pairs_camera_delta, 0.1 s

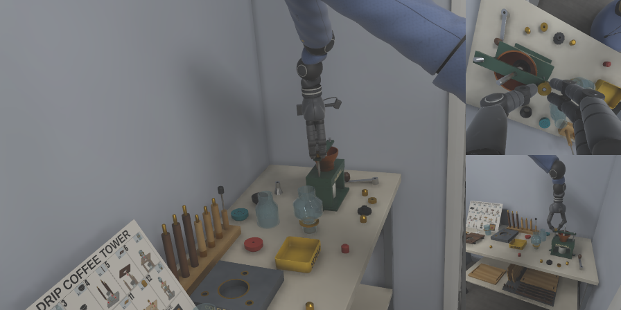R 263 -16 1643, 14 92 37, -8 38 -92, 20, tips 0 -23 177, 15 21 178, -15 18 178. Base. Camera 1620, -13 -92 -37

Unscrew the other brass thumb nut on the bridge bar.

position x=+0 y=+0 z=+1 rotation rx=-2.7 ry=-18.1 rz=-7.4 grip=-17 thumb thumb_x=+0 thumb_y=+9 thumb_z=-3 index index_x=+0 index_y=-5 index_z=-1 middle middle_x=+0 middle_y=-3 middle_z=-1 | base forward=+0 left=+0 turn_left=+0.0
